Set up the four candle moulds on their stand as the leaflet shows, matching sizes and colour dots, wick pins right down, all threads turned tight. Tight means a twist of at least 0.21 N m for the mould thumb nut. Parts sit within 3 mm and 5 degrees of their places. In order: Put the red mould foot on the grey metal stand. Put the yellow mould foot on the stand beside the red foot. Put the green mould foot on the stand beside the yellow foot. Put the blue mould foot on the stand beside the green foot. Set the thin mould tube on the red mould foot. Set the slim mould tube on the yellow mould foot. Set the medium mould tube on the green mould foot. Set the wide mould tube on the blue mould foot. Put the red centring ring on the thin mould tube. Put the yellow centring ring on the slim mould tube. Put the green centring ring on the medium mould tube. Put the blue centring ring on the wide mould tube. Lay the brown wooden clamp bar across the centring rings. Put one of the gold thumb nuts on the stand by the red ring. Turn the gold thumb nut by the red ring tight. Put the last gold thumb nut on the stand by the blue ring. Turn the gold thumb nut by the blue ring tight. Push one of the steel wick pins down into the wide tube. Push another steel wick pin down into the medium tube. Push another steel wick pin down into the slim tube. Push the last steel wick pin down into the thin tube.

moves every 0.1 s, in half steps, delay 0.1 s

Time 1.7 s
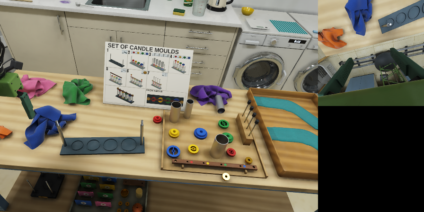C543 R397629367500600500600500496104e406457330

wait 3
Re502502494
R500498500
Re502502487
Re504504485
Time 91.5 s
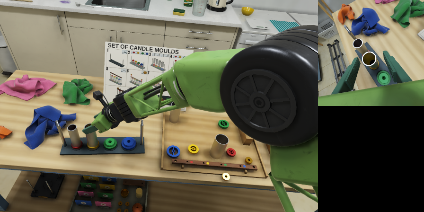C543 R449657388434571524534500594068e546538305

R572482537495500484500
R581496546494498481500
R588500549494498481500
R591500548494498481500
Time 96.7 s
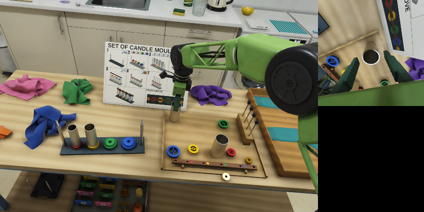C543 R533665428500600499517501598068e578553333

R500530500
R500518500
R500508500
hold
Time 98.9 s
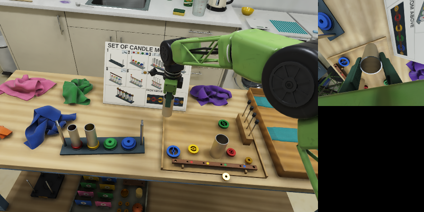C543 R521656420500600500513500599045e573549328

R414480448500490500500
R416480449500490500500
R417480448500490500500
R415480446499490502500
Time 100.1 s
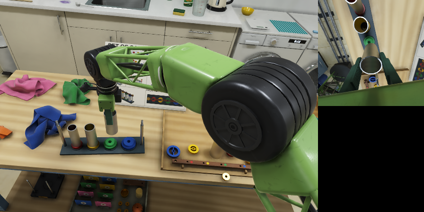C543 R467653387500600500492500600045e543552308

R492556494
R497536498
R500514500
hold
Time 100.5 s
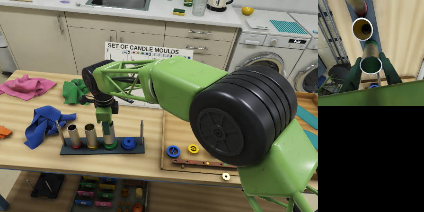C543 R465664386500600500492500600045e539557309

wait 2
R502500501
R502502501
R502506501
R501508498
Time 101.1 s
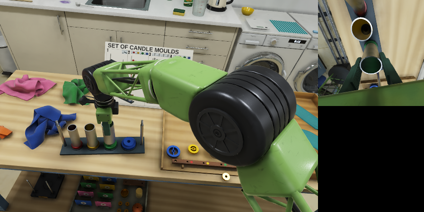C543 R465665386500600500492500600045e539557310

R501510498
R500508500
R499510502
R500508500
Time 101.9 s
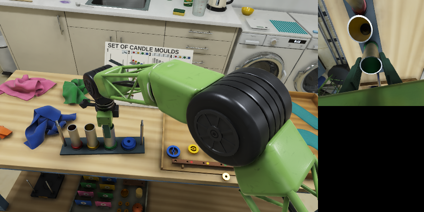C543 R465669386500600500492500600045e538558310

hold
R500502500500500500513
hold
hold
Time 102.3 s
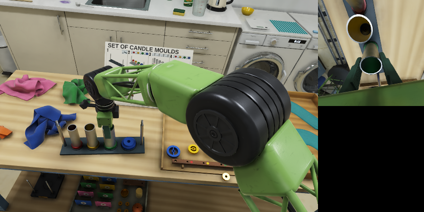C543 R465669386500600500492500600045e538559310

hold
hold
hold
R500486500
R500468500
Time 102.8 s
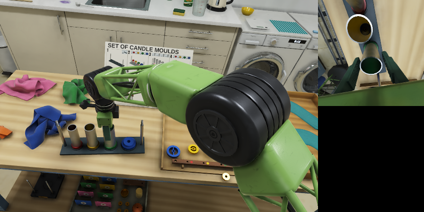C543 R465669386500600500492500600058e538559310

R503440500
R510422500500500500516
R534414498
R560426497
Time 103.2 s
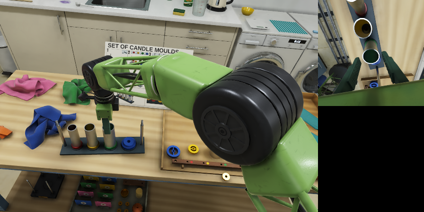C543 R466657386500600500492500600058e541554308

R584454498
R598484496
R605498496
R608502496
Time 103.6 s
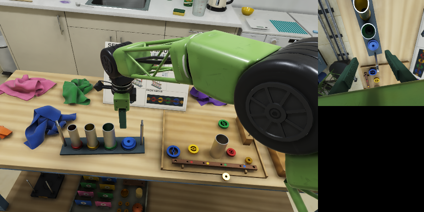C543 R483647386500600500492500600074e553540304

R608502496
R607504497
R605504496
R607504497
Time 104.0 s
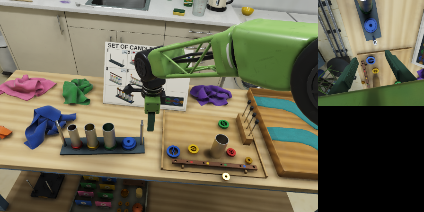C543 R507648385500600500492500600074e567530302

R608502496500500500500
R606502495
R605504496
R607504497
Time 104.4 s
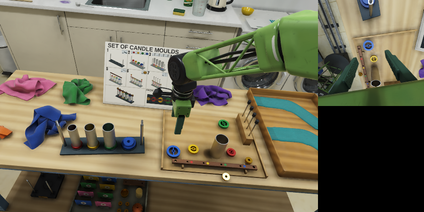C543 R531648384499600500492500600074e581522300

R608504496
R606504495
R605504496
R604506498
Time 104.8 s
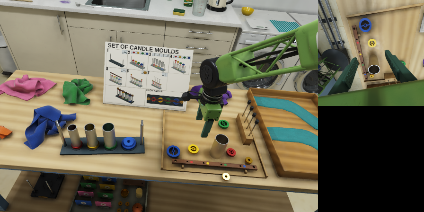C543 R555650383499600500492500600074e594516299

R587524498
R567544498
R537544498
R513532500
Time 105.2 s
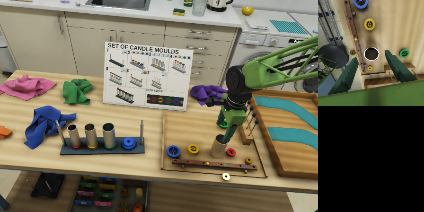C543 R575655382499600500491500600074e604515301

R500518500
hold
hold
hold
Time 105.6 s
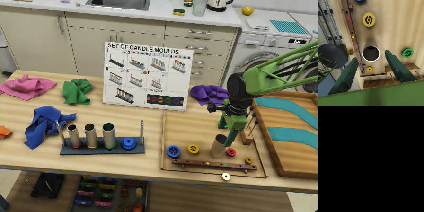C543 R576660382500600500491500600074e604516303

R499506502
R499514502
R499528502
R500538500
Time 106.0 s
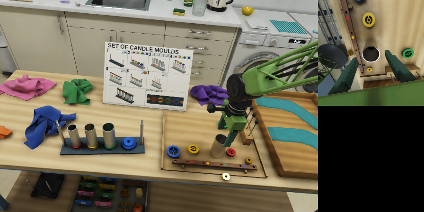C543 R576661382500600500491500600074e603517304

R498542499
R498540499
R500530500
R502518501
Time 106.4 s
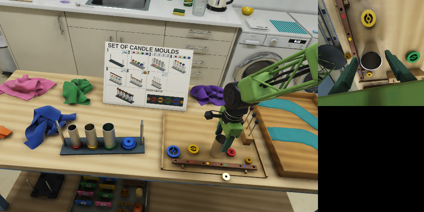C543 R576670382500600500492500600074e601521309

R500508500
hold
hold
hold
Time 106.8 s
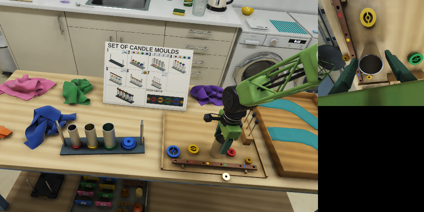C543 R576672382500600500492500600074e601522310

R500500500500500500466
hold
hold
hold
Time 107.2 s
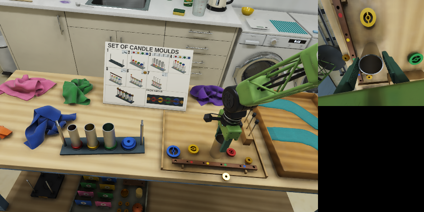C543 R576672382500600500492500600053e601522310

hold
hold
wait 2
R500488500
R497474500
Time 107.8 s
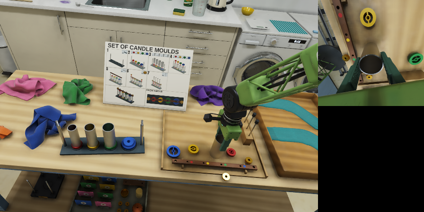C543 R576672382500600500492500600051e601522310

R487452500
R470436503
R443436502
R421448506
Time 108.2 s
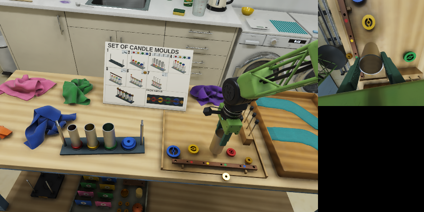C543 R573662382500600500492500600051e601518305

R411454506
R409454504
R409456504
R411458506
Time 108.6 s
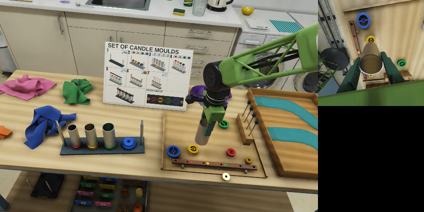C543 R554651384500600500492500600051e593518301

R411456506
R409456504
R409458504
R411458506
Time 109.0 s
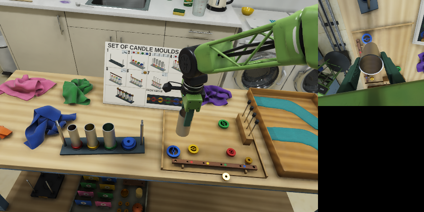C543 R533641385500600500492500600051e584520299

R411458506
R409458504
R408464506
R405474506
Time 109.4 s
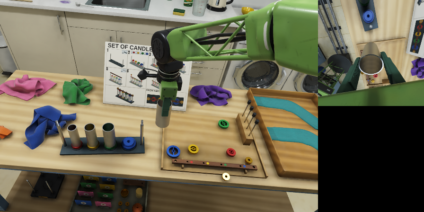C543 R513632386500600500492500600051e574524298

R405496506
R408522506
R425554504
R446578505
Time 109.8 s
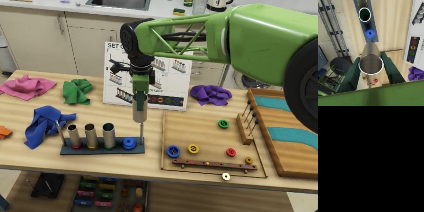C543 R492631388500600500491500600051e561533302

R468592503
R484596501
R496590499
R500580500
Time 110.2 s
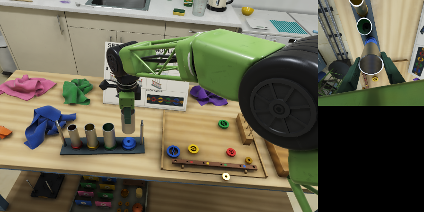C543 R484650388500600500491500600051e553542307

R500556500
R500534500
R501516498
hold
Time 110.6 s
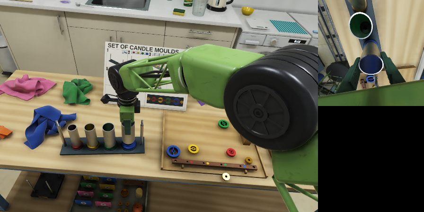C543 R484664388500600500491500600051e550547310

hold
hold
hold
R500502503
R500506503
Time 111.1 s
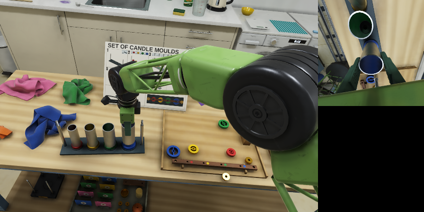C543 R484664388500600500491500600051e550547310

R500510500
R500508500
R500508500
R500510500
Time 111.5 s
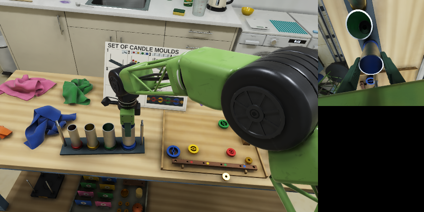C543 R484666388500600500491500600051e550548310

R500510500
R500508500
R500508500
R500508500
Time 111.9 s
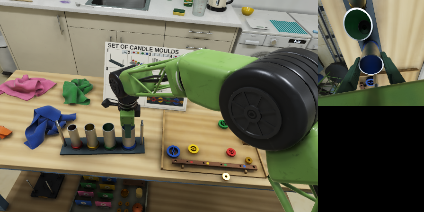C543 R484668388500600500492500600051e549549311

hold
hold
R500502500500500500513
hold
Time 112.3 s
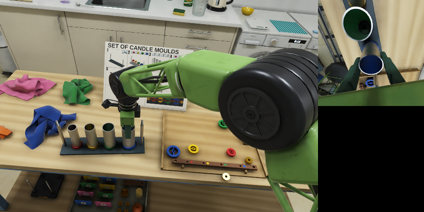C543 R484669388500600500491500600052e549549311

hold
hold
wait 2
R500488500
R500472500
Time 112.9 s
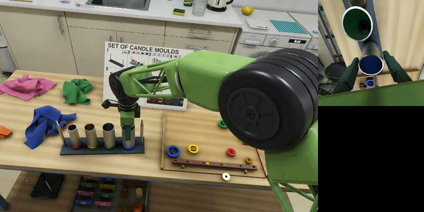C543 R484669388500600500491500600064e549549311

R501448498
R506428499500500500496
R526420499
R551430498
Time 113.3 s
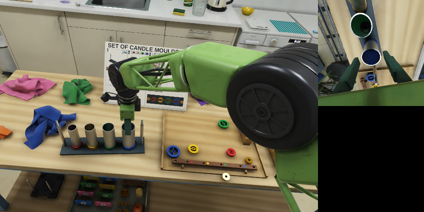C543 R484658388500600500491500600064e552545308

R577462498500502500500
R591492496
R598512496498502499500
R598516496498502499500
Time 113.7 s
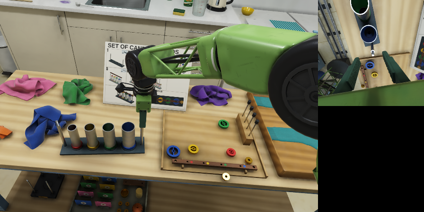C543 R500649388499600500492500600060e563534305

R598520496500504500500
R598520496
R596520495
R598520496498502499500
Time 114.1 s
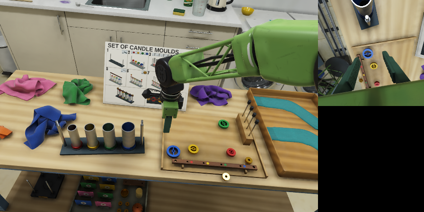C543 R522653386499600500495500600060e575527304

R599518494
R598520496501502498500
R597520498501504498500
R598518496
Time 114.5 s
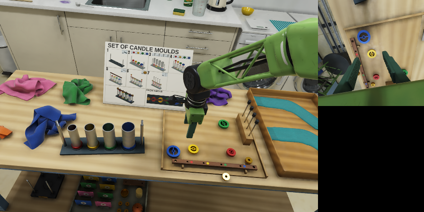C543 R544658385499600500496500600060e586523305

R598520496498502499500
R596518495
R596520495500502500500
R598522496
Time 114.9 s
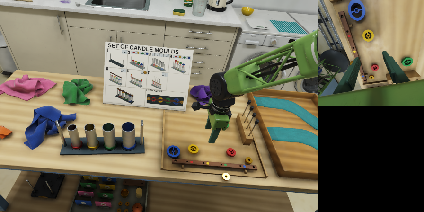C543 R566662384500600500498500600060e597520306

R595528496500502500500
R587538498500504497500
R562554497
R537566498
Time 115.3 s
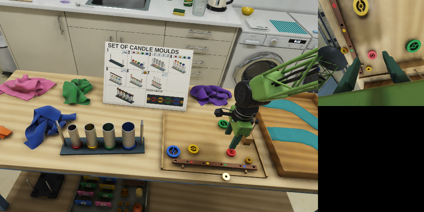C543 R587669383500600500500500600060e608520309

R517552500500500500500
R506532499
R498516499
hold
